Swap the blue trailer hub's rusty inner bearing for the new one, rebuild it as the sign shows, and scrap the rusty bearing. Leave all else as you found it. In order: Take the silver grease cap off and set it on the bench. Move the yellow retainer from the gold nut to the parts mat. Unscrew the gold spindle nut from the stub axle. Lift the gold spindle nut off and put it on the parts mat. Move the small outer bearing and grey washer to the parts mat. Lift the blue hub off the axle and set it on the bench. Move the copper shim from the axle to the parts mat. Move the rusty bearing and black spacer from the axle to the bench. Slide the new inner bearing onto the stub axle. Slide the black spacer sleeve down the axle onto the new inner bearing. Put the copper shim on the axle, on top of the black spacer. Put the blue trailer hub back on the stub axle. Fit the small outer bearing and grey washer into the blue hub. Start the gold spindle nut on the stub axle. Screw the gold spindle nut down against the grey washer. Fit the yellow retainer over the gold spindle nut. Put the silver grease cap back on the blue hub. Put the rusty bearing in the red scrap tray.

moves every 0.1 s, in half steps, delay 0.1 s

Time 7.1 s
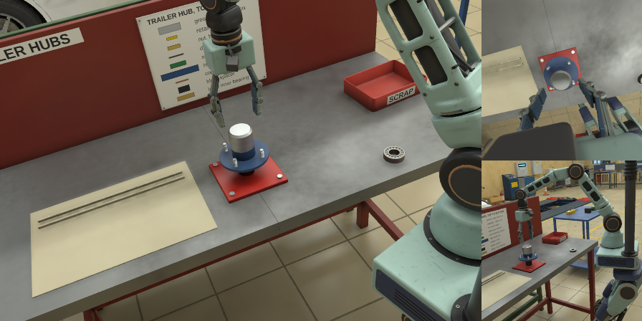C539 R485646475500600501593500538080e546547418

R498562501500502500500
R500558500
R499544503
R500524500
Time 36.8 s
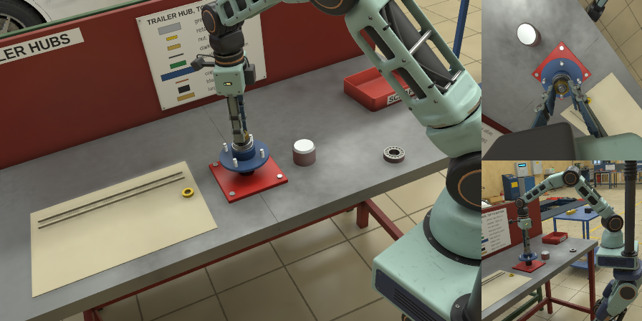C539 R484658476500600500486500401031e533552411

hold
hold
hold
R500500500500476500500
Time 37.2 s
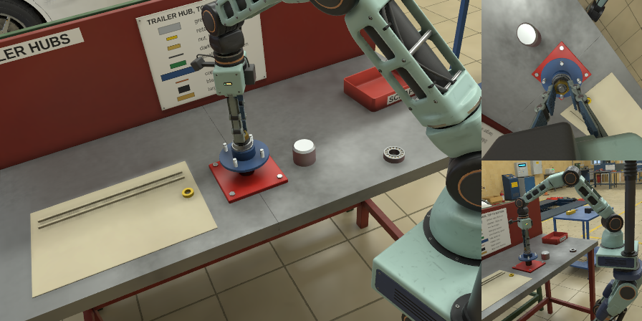C539 R484658476500600500486500401031e533552411

R500500500500432500500
R502500499502402499500
R502500499502396499500
R502500499502394499500
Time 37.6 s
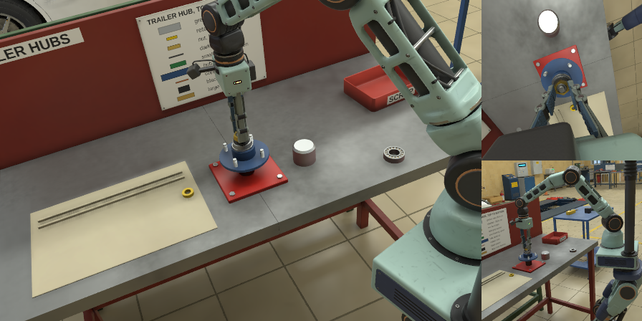C539 R484658476500600500538500407031e535552413

R502500499502394499500
R502500499502392499500
R502500499502392499500
R502500499502392499500
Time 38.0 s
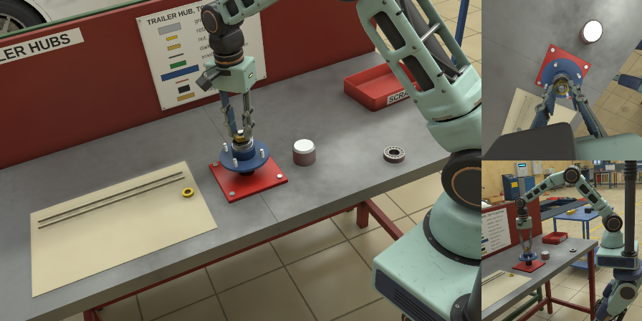C539 R484658476500600500593500463031e538551417

R502500499502394499500
R502500499500392500500
R502500499500392500500
R502500499502394499500
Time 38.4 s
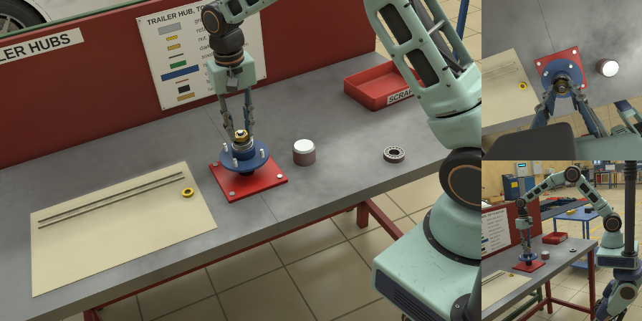C539 R484658476500600500591500542031e542551421

R502500499502394499500
R502500499502394499500
R502500499502394499500
R502500499502392499500
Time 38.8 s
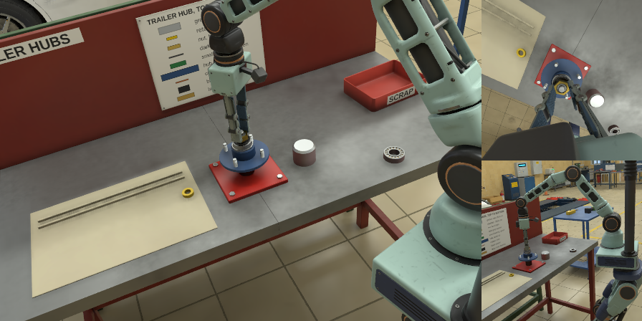C539 R484658476500600500533500594031e546551424

R502500499502394499500
R502500499502392499500
R502500499502392499500
R502500499502392499500
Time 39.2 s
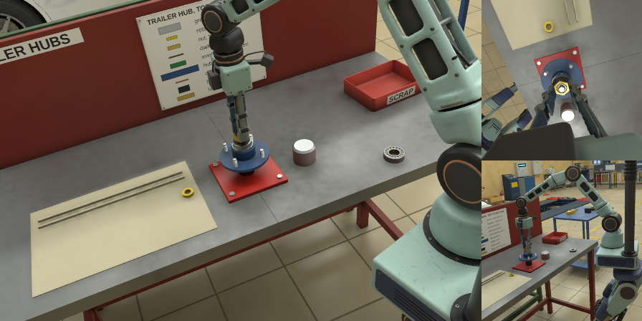C539 R484658476500600499455501589031e549552429

R502500499503392501500
R502500499503394501500
R502500499503394501500
R502500499500392500500
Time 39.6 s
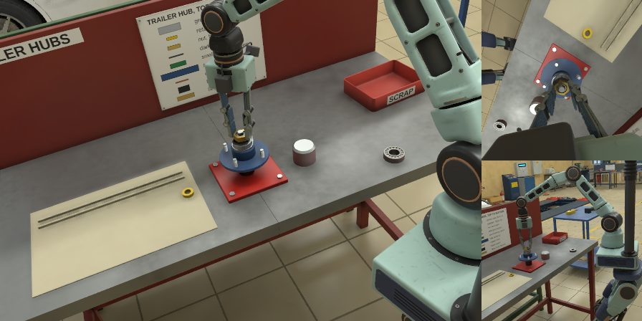C539 R484658476500600500404500529031e552553433

R502500499500394500500
R502500499500418500500
R502500499500460500500
hold
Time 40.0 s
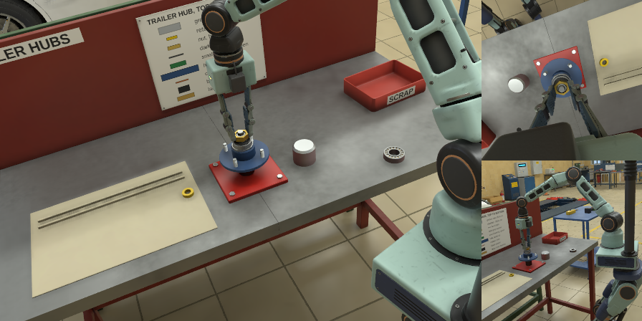C539 R484657476500600500407500464031e556555437

hold
R502500499500500500517
hold
hold
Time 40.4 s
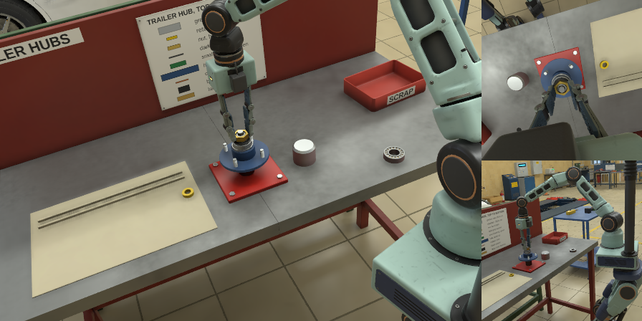C539 R484658475500600500408500462036e556555438

hold
R500500500500508500500
R500500500500546500500
R500500500500586500500
